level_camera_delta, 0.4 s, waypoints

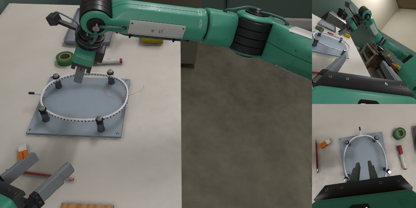R -203 553 652, -35 93 11, 5 -10 99, 24. L -200 501 331, 56 7 82, 76 -44 -48, 110. Camera 1467, 0 72 70, 100 0 0

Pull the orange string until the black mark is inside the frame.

R599553509490498495500 L501500500500500500500
